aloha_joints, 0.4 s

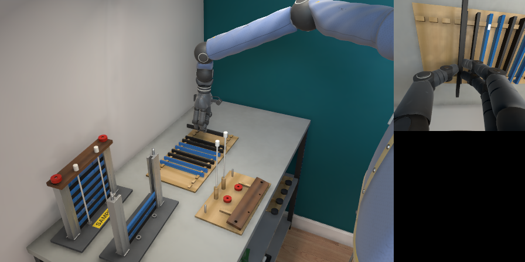R joints 87 50 -115 65 -62 13 18, 856 -590 91, 1 7 -100, 0 100 7, 3, tips 0 -13 176, 15 13 177, -15 13 177. Torso joints 867. Base. Camera 218 637 907, 41 -75 -52, -88 -47 -2
[1.513, 0.867, -2.012, 1.130, -1.078, 0.224, 0.320, 0.02, 0.000, -0.013, 0.176, 0.015, 0.013, 0.177, -0.015, 0.013, 0.177, 0.867, 0.000, 0.000, 0.000]

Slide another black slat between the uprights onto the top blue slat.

[1.583, 0.853, -1.981, 1.336, -1.153, 0.143, 0.500, 0.00, 0.000, 0.002, 0.169, 0.015, 0.003, 0.173, -0.015, -0.001, 0.173, 0.867, 0.000, 0.000, 0.000]
